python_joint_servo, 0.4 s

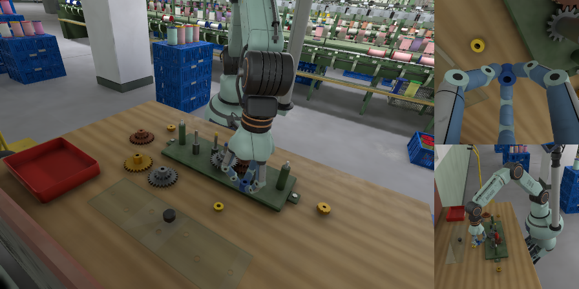R joints -34 32 80 -6 60 -84, 462 311 86, 0 -1 -100, -51 86 0, 18, tips 0 -15 146, 15 8 146, -16 9 146. Torso joints 227. Base. Camera 841 449 446, -72 -42 -55, -54 84 8
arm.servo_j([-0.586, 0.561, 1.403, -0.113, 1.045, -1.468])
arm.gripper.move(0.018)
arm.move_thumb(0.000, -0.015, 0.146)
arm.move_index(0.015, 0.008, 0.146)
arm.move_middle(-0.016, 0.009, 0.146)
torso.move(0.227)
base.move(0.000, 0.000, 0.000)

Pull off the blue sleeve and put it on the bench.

arm.servo_j([-0.601, 0.751, 1.189, -0.113, 1.061, -1.456])
arm.gripper.move(0.003)
arm.move_thumb(0.000, -0.003, 0.140)
arm.move_index(-0.001, 0.001, 0.137)
arm.move_middle(0.000, 0.000, 0.137)
